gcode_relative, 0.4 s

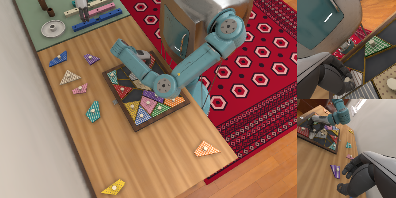R 448 -339 182, 0 0 -100, 42 91 0, 25, tips 15 27 124, 21 67 125, 4 66 125. L 300 -17 31, 0 0 -100, 100 7 0, 9, tips 15 -34 124, 21 -57 125, 4 -58 126. Base. Camera 614 622 986, -22 -42 -88, -87 49 -1

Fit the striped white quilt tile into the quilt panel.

T1 G91 G1 X0.0 Y0.0 Z0.0 A0.0 B0.0 C0.0 S24.8
T2 G91 G1 X0.4 Y0.9 Z3.6 A0.0 B0.0 C0.0 S26.7
T2 M100 (thumb) 0.1 8.8 0.0
T2 M100 (index) 0.1 -9.5 0.1
T2 M100 (middle) 0.0 -10.1 0.0
